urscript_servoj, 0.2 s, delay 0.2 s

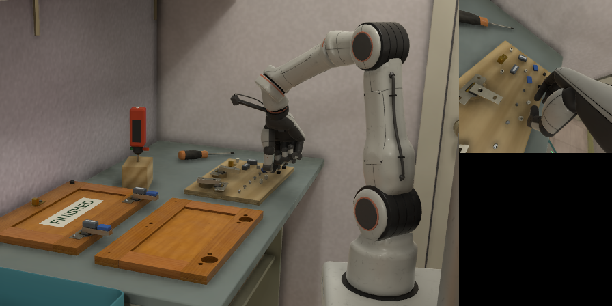R joints 53 5 111 -43 61 52, 330 -446 833, 5 19 -98, -29 -94 -20, 4, tips 24 48 154, 25 85 156, 9 62 106, -14 57 94, -31 55 84. Torso joints 317. Camera 274 1383 1391, 10 -96 -26, -99 -11 3
servoj([0.9255, 0.0816, 1.9339, -0.7467, 1.0651, 0.9026])
rq_move(247)
set_thumb([0.024, 0.048, 0.154])
set_index([0.025, 0.085, 0.156])
set_middle([0.009, 0.062, 0.106])
set_ring([-0.014, 0.057, 0.094])
set_little([-0.031, 0.055, 0.084])
set_torso([0.317])

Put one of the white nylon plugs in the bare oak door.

servoj([0.9159, 0.1213, 1.9204, -0.7413, 1.0351, 0.9354])
rq_move(248)
set_little([-0.029, 0.056, 0.085])
